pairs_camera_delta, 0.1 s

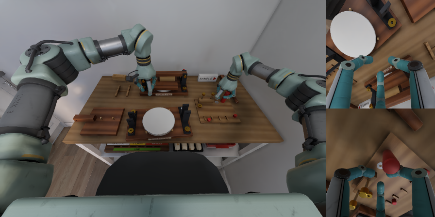R 369 -75 704, -1 60 80, 14 79 -60, 28, tips 0 -22 132, 19 11 132, -19 11 132. L -80 -99 578, 1 64 77, -99 -12 11, 40, tips 0 28 146, 25 -14 147, -24 -14 146. Base. Camera 555, 0 -64 -77

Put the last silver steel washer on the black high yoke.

R: position x=+1 y=+21 z=+26 rotation rx=+0.3 ry=+0.1 rz=-0.3 grip=-1 thumb thumb_x=+0 thumb_y=+0 thumb_z=+0 index index_x=+0 index_y=+0 index_z=+0 middle middle_x=+0 middle_y=+0 middle_z=+0 | L: position x=+0 y=+0 z=+0 rotation rx=+0.0 ry=+0.1 rz=-0.1 grip=+1 thumb thumb_x=+0 thumb_y=+0 thumb_z=+0 index index_x=+1 index_y=+0 index_z=+0 middle middle_x=-1 middle_y=+0 middle_z=+0 | base forward=+0 left=+0 turn_left=+0.0
